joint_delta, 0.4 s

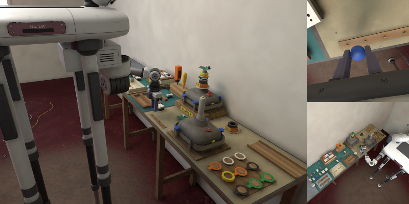R joints -98 89 101 128 98 82 150, 549 211 849, 0 0 -100, 0 -100 0, 28. Torso joints 662. Base. Camera -27 -864 1470, 42 80 -43, 89 -46 2

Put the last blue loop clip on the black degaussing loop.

R601515451595463538309489 T494 B500500500
